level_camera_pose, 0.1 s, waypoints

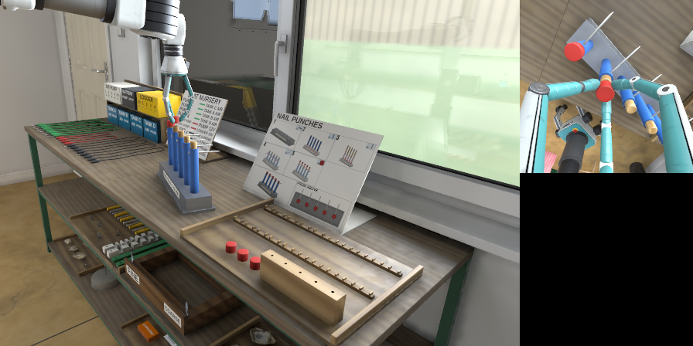R -272 271 1256, 0 100 -1, 68 -1 -73, 21, tips 0 -17 198, 12 7 198, -17 10 199. Base. Camera 509, 1 34 94, 100 -4 0
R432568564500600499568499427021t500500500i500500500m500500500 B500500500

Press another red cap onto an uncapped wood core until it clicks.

R432571564500600500568500427006t499513496i484492494m522487491
